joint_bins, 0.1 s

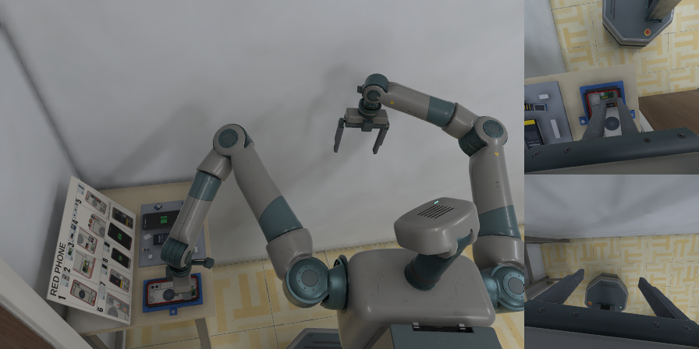R joints 107 10 -87 80 -75 98 -108, 618 23 289, 0 0 -100, 0 -100 0, 128. L joints 105 23 109 135 98 63 123, 181 580 40, 0 0 -100, -98 -19 0, 25. Torso joints 643. Base. Camera -321 378 1225, 65 -2 -76, 2 -100 4

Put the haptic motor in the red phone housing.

128 128 128 128 128 128 128 255 128 129 129 128 129 128 126 40 128 128 128 128
